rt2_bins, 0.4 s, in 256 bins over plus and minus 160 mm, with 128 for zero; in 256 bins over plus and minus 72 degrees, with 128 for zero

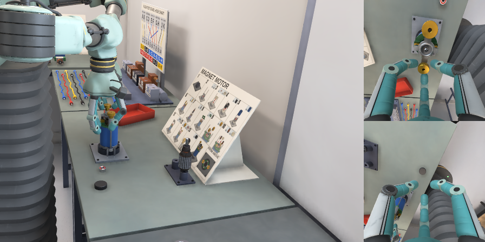R 378 -269 1000, 0 0 -100, -100 -2 0, 30, tips 0 -23 147, 20 11 147, -19 11 146. L 389 15 963, 0 1 -100, -68 -73 -1, 31, tips 0 23 146, 21 -12 147, -20 -12 147. Base. Camera 391 -1198 1378, 19 91 -36, 98 -18 8

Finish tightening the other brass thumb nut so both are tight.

0 128 128 128 128 128 128 202 128 128 128 128 128 128 128 128 128 129 128 145 127 128 131 200 128 128 128 128 128 128 128 128 128 128 128 128
